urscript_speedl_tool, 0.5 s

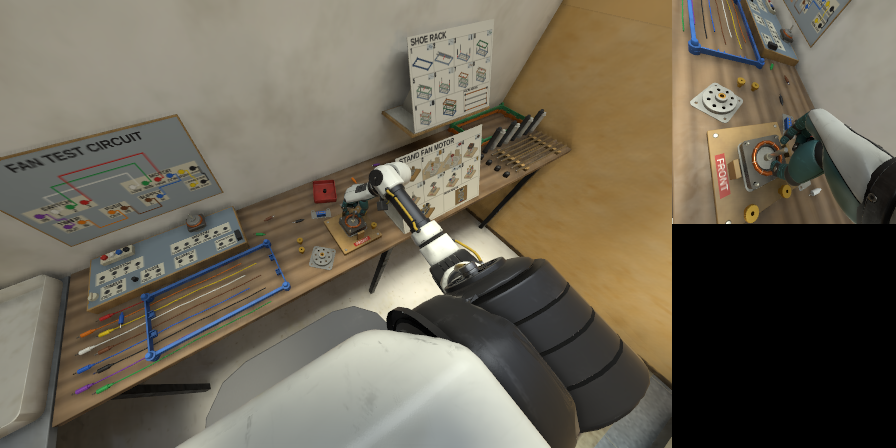R 62 642 498, -2 100 0, -97 -2 25, 17, tips 15 24 124, 15 69 126, 6 43 73, -10 41 63, -22 39 58. Base. Head -29 55. Camera 1553, 0 82 57, 100 0 0

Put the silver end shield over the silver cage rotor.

speedl(in_tool([0.000, 0.002, -0.058, 0.03, 0.00, 0.00]), a=5)
rq_move(209)
set_thumb([0.000, 0.000, 0.000])
set_index([0.000, 0.000, 0.000])
set_middle([0.000, 0.000, 0.002])
set_ring([0.000, -0.002, 0.003])
set_little([0.001, 0.000, 0.005])
set_base([0.000, 0.000, 0.000])
set_head([0.00, 0.00])
